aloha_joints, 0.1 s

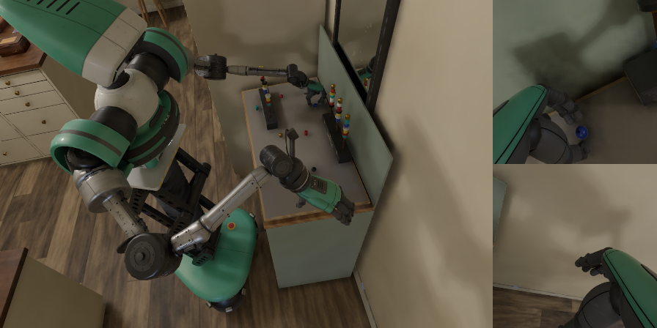R joints 70 41 -57 95 -131 83 -136, 578 -173 1158, 0 0 -100, 100 0 0, 96, tips 15 -12 123, 21 106 124, 4 106 125, -13 107 122, -28 104 102. L joints 16 46 -11 59 34 -42 24, 493 567 835, 0 0 -100, -86 -51 0, 31, tips 15 -24 124, 23 -69 125, 6 -70 125, -10 -40 66, -22 -39 60. Torso joints 394. Base. Camera 580 -575 1865, -25 57 -78, 96 23 -14
[0.280, 0.794, -0.187, 1.038, 0.596, -0.726, 0.411, 0.32, 0.015, -0.024, 0.124, 0.023, -0.069, 0.125, 0.006, -0.070, 0.125, -0.010, -0.040, 0.066, -0.022, -0.039, 0.060, 1.223, 0.723, -0.996, 1.663, -2.280, 1.451, -2.377, 1.00, 0.015, -0.012, 0.123, 0.021, 0.106, 0.124, 0.004, 0.106, 0.125, -0.013, 0.107, 0.122, -0.028, 0.104, 0.102, 0.394, 0.000, 0.000, 0.000]

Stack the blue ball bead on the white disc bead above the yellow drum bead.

[0.289, 0.781, -0.193, 1.010, 0.592, -0.704, 0.402, 0.25, 0.015, -0.027, 0.124, 0.023, -0.064, 0.125, 0.006, -0.066, 0.125, -0.010, -0.041, 0.067, -0.021, -0.039, 0.060, 1.223, 0.724, -0.996, 1.663, -2.280, 1.451, -2.377, 1.00, 0.015, -0.012, 0.123, 0.021, 0.106, 0.124, 0.004, 0.106, 0.125, -0.013, 0.107, 0.122, -0.028, 0.104, 0.102, 0.394, 0.000, 0.000, 0.000]
